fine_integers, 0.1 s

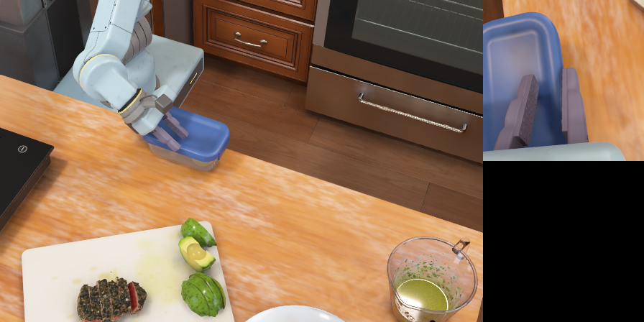R 372 -362 81, 76 -1 -64, -2 -100 0, 24. Camera 837 -1274 1244, -22 61 -77, 93 37 3
37192,-36174,8150,28411,-239,13223,2412

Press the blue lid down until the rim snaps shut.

37175,-36218,7944,28406,-245,13211,2412
